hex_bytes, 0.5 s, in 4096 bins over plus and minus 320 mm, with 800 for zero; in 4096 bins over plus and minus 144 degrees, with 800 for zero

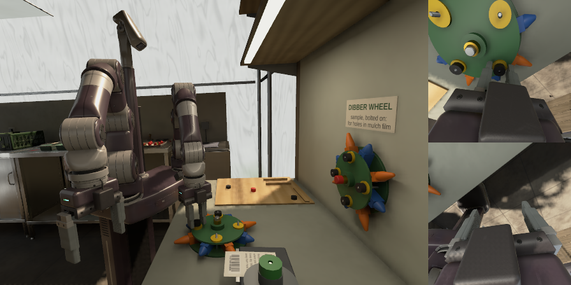R -255 256 408, 0 100 -1, -43 0 -91, 94. L -70 345 630, 0 100 0, -85 0 -53, 32. Base. Camera 403, -1 15 99, 100 4 0

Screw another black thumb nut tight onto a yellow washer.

8008008008008008000008008028038017FD475A7D800800800
